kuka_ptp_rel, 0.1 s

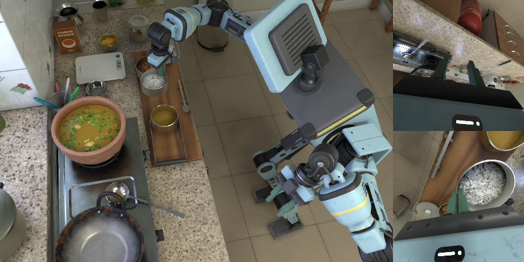R joints 134 61 -89 89 96 -100 82, 542 -407 940, 1 1 -100, 79 61 1, 3. L joints 132 72 -52 134 91 -111 68, 411 342 1090, 56 11 -82, -18 98 0, 44. Torso joints 322. Base. Camera 820 701 2157, -21 -53 -82, -94 34 3

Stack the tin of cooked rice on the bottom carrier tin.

R: PTP_REL {A1 -0.14, A2 -2.10, A3 -0.04, A4 1.69, A5 0.52, A6 0.56, A7 3.80}
R: GRIP(0.4)
L: PTP_REL {A1 -0.14, A2 0.10, A3 -0.05, A4 0.15, A5 -0.05, A6 0.13, A7 0.05}
SET_torso({t1 1.1})
